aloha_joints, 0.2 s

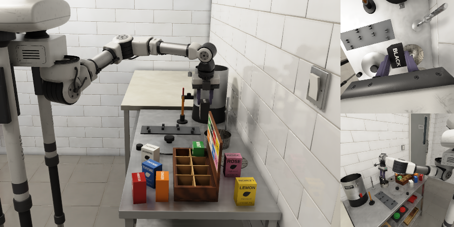R joints -63 107 92 89 85 92 66, 777 217 181, 4 22 -98, 100 -2 4, 39. Torso joints 589. Base. Camera 590 -1136 607, 3 94 -34, 100 -2 2
[-1.102, 1.873, 1.602, 1.548, 1.484, 1.604, 1.151, 0.35, 0.589, 0.000, 0.000, 0.000]

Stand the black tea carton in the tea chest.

[-1.142, 1.907, 1.550, 1.757, 1.445, 1.600, 0.971, 0.33, 0.589, 0.000, 0.000, 0.000]
